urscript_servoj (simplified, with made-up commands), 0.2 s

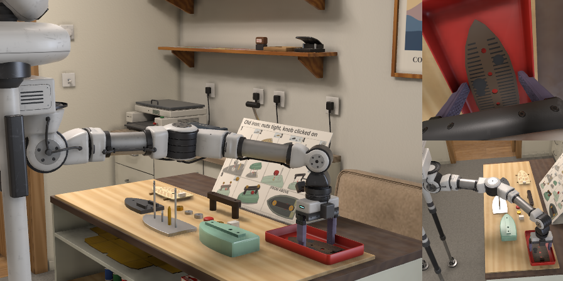R joints 6 89 97 48 86 84 36, 832 -344 26, 0 0 -100, 100 0 0, 95. Torso joints 653. Base. Camera -355 -1483 580, 59 79 -17, 80 -60 0
servoj([0.1085, 1.5527, 1.6867, 0.8360, 1.5007, 1.4722, 0.6310])
rq_move(36)
set_torso([0.653])
set_base([0.000, 0.000, 0.0000])

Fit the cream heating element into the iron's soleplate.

servoj([0.1038, 1.5736, 1.6778, 0.8458, 1.4920, 1.4918, 0.6266])
rq_move(17)
set_base([0.000, 0.000, -0.0002])
